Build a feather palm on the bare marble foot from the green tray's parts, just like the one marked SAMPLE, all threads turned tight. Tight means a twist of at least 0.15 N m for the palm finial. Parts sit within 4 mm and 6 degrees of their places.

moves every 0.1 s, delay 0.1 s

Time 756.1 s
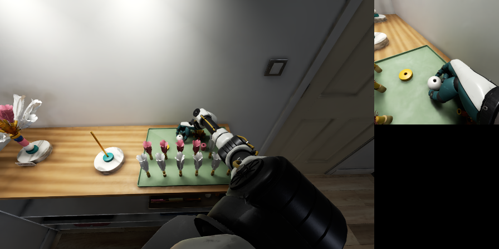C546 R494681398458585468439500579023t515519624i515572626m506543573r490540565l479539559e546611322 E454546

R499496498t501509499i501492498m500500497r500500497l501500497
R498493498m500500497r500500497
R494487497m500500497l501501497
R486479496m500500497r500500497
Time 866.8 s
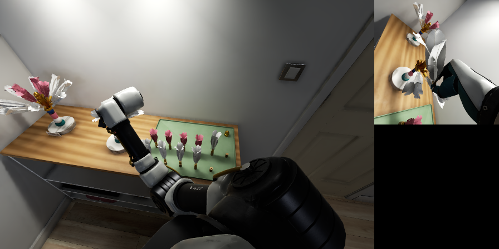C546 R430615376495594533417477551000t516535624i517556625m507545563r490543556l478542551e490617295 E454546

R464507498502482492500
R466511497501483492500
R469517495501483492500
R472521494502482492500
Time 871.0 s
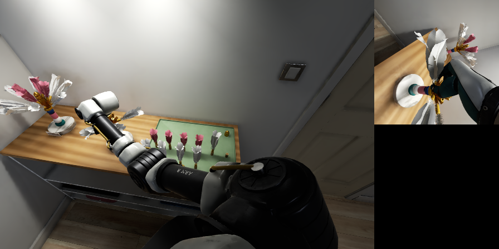C546 R406636380502593535400500506000t516535624i517556625m507545563r490543556l478542551e479602304 E454546

hold
hold
R501499498500498500500
R503499498500495500500
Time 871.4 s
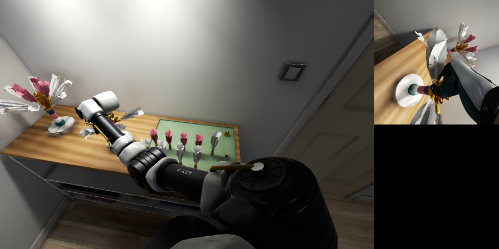C546 R405636380502593535400500506000t516535624i517556625m507545563r490543556l478542551e479601304 E454546

R505498499501491500500
R506498499501488500500
R507498499500485500500
R508498499500482500500
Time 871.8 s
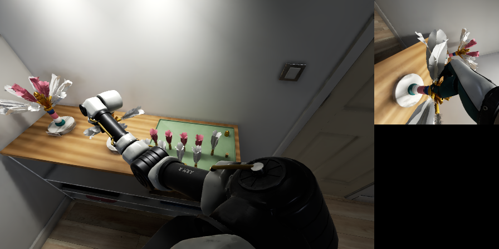C546 R408636380496593536401500488000t516535624i517556625m507545563r490543556l478542551e482602307 E454546

R509498500500482500500
R509498500500482500500
R509498501499482500500
R508498502499482500500
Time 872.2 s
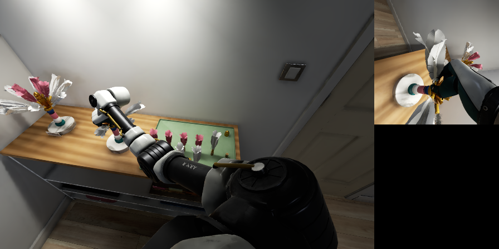C546 R411636380487593533407500463000t516535624i517556625m507545563r490543556l478542551e485600313 E454546

R508498502500481500500
R508498502500481500500
R507498502500484500500t501511497i501491497
R506498502500486500500
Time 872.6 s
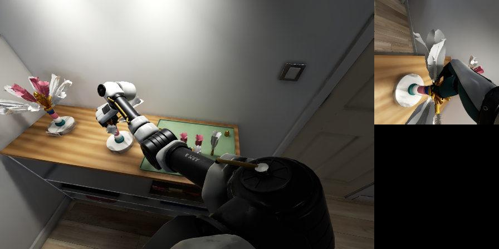C546 R413636382479593529418500442000t516535624i517556625m507545563r490543556l478542551e486593320 E454546

R504498501500490500500
R503498501500493500500
R501498499
hold
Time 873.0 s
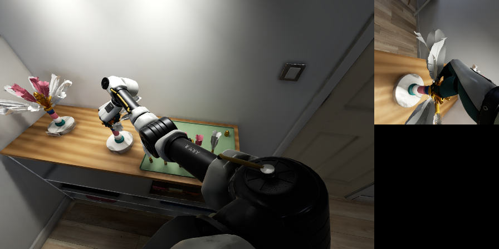C546 R415636383475593526427500432000t516536624i516557625m507545563r490543556l478542551e485587323 E454546

hold
Rt501508497
R501497498t500504499i500496499
R502494497t500499500i500501500
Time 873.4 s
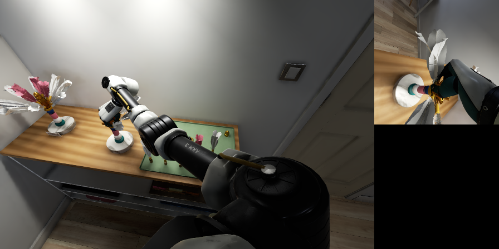C546 R415636383475593526427500432000t516536624i516557625m507545563r490543556l478542551e485587323 E454546

R503491496t500498500i500503500
R505485495t501496500i500504500
R507478494499501500500t500492500i499509500m500500502r500499502l500499501
R513472493496504499500i499507500m500499507r500498506l501498505
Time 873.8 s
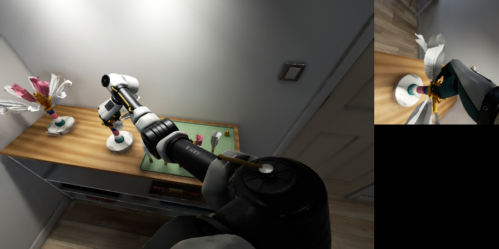C546 R416631381475593526427499432007t516532624i516562626m507545563r490543556l478541551e487591322 E454546

R520469493493507499500t499495500m500499505r500499504l500499504
R530469495490510499500m500497505r501497504l500500505
R538472495488512499500m500498504r501498504l501499504
R545481496487513499500l501499504
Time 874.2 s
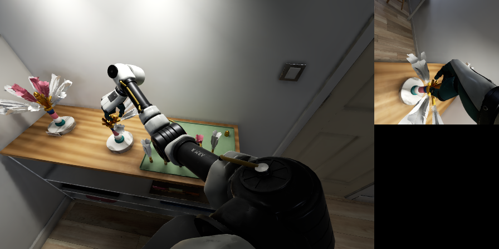C546 R430618379480597515417491445013t515527624i515567626m507542571r491539563l478539557e496597324 E454546

R548491496487513498500r500500502
R552501498487512498500m499501502r499500502l500500502
R552508500487512498500r499501501
R552514504488512498500r500501501
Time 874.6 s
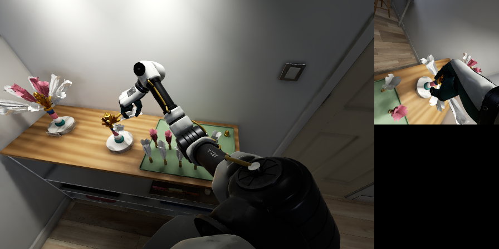C546 R449619378484599502409486461013t515527624i515567626m506542572r490540565l479539560e517604328 E454546

R550518506489511498500m500501501r500501501
R550521508489511498500m500501501
R550522509489511497500
R549523510490511497500m500501501
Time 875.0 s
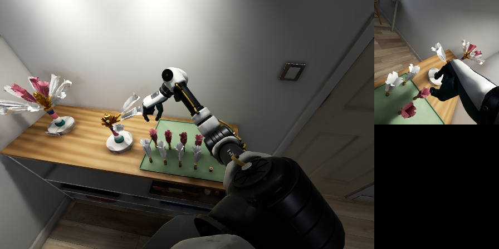C546 R470628381486598489404484479013t515527624i515567626m506543573r490540566l478539560e539604329 E454546

R548524510490511498500
R548524509490511498500
R549524508491511498500
R549524507491511498500
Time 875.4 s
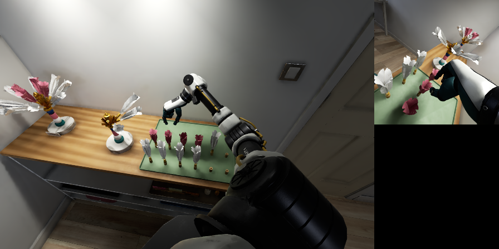C546 R490638385486596477401485497014t515527624i515567626m506544574r490540566l478539560e555600328 E454546

R550524507491511498500
R549523506491512498500
R549523504491512498500
R550523501491512498500
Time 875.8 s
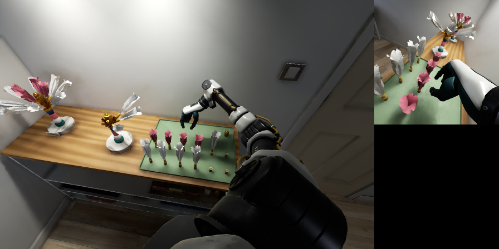C546 R510649388484593467402489515014t515527624i515567626m506544574r490540566l478539560e565596327 E454546

R550523498491513498500
R549522493490513498500
R548522488490513498500
R542521484490512499500
